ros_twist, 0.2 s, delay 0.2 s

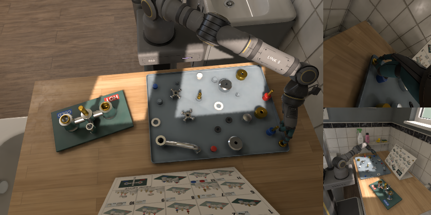R 533 415 865, 6 -3 -100, 97 -24 6, 0, tips 28 66 80, 24 92 102, 5 33 54. Base. Camera 747 -16 1600, -42 0 -91, 7 100 -3

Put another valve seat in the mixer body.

twist: {linear: {x: 0.001, y: 0.000, z: -0.012}, angular: {x: 0.00, y: 0.00, z: 0.00}}
gripper: {position: 0.000}
thumb: {thumb_x: 0.000, thumb_y: 0.000, thumb_z: 0.000}
index: {index_x: 0.000, index_y: 0.000, index_z: 0.000}
middle: {middle_x: 0.000, middle_y: 0.000, middle_z: 0.000}
cmd_vel: {linear: {x: 0.000, y: 0.000}, angular: {z: 0.00}}
